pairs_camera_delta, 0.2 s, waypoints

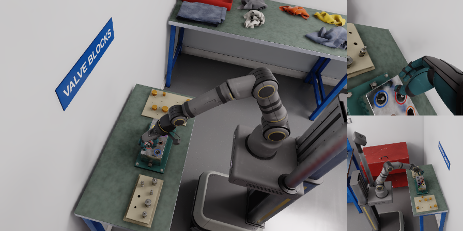R -103 133 1019, -8 62 78, -98 7 -16, 19, tips 13 24 105, 20 56 106, 5 55 106. Base. Camera 1018, 9 -61 -78

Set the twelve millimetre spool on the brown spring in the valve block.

position x=+8 y=+45 z=-45 grip=-8 thumb thumb_x=+0 thumb_y=+3 thumb_z=-1 index index_x=-1 index_y=-3 index_z=-1 middle middle_x=+0 middle_y=-2 middle_z=-1 | base forward=+0 left=+0 turn_left=+0.0
